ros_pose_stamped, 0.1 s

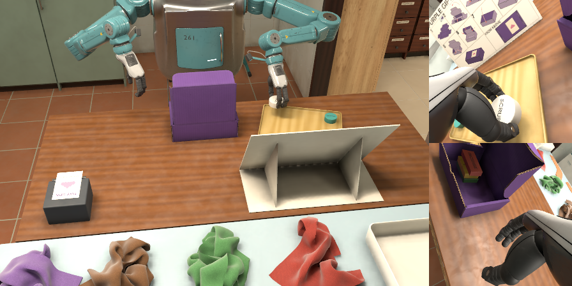R 470 -243 986, -22 -14 -97, 80 54 -26, 50, tips 15 14 124, 22 79 125, 4 79 125. L 474 273 909, 0 0 -100, -95 -33 0, 48, tips 15 -15 124, 21 -78 126, 4 -79 125. Base. Camera 1879 -30 1866, -77 4 -63, 5 100 0
right_pose: {position: {x: 0.4700, y: -0.2432, z: 0.9864}, orientation: {x: -0.467, y: -0.875, z: 0.114, w: 0.063}}
right_gripper: {position: 0.0501}
right_thumb: {thumb_x: 0.0150, thumb_y: 0.0143, thumb_z: 0.1242}
right_index: {index_x: 0.0215, index_y: 0.0794, index_z: 0.1254}
right_middle: {middle_x: 0.0041, middle_y: 0.0795, middle_z: 0.1252}
left_pose: {position: {x: 0.4741, y: 0.2735, z: 0.9088}, orientation: {x: -0.814, y: 0.581, z: -0.001, w: 0.000}}
left_gripper: {position: 0.0483}
left_thumb: {thumb_x: 0.0151, thumb_y: -0.0152, thumb_z: 0.1242}
left_index: {index_x: 0.0212, index_y: -0.0778, index_z: 0.1256}
left_middle: {middle_x: 0.0041, middle_y: -0.0791, middle_z: 0.1252}
base: {forward: 0.0000, left: 0.0000, turn_left: 0.000}

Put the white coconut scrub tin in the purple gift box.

right_gripper: {position: 0.0503}
right_thumb: {thumb_x: 0.0151, thumb_y: 0.0140, thumb_z: 0.1243}
right_index: {index_x: 0.0216, index_y: 0.0795, index_z: 0.1253}
right_middle: {middle_x: 0.0042, middle_y: 0.0793, middle_z: 0.1252}
left_pose: {position: {x: 0.4692, y: 0.2557, z: 0.9168}, orientation: {x: -0.794, y: 0.609, z: -0.001, w: 0.000}}
left_gripper: {position: 0.0333}
left_thumb: {thumb_x: 0.0160, thumb_y: -0.0305, thumb_z: 0.1223}
left_index: {index_x: 0.0208, index_y: -0.0668, index_z: 0.1242}
left_middle: {middle_x: 0.0042, middle_y: -0.0733, middle_z: 0.1242}
base: {forward: -0.0001, left: 0.0000, turn_left: 0.000}
